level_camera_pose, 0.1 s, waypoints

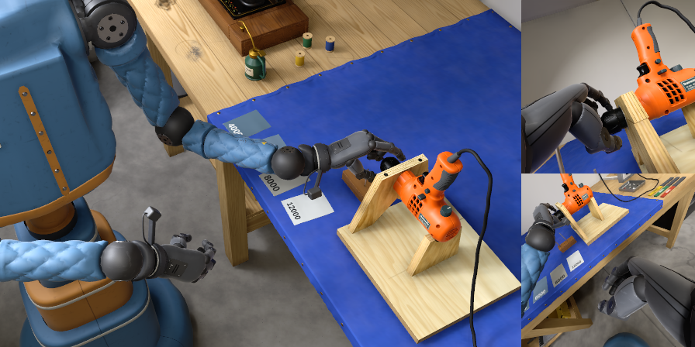R -151 1069 700, 3 59 80, 85 40 -33, 20, tips 16 29 124, 25 65 124, 6 65 124, -14 66 121. L 260 1041 880, 81 59 0, -56 77 -30, 33, tips 17 -12 123, 27 -80 125, 6 -44 75, -13 -40 67. Camera 1188, -1 77 64, 100 2 0
R462767425503559580585540467020t500500500i500500500m500500500r500500500 L565760470581559500444577470033t500500500i500500500m500500500r500500500

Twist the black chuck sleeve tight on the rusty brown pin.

Ri501500500 L565760470588547504456586476033
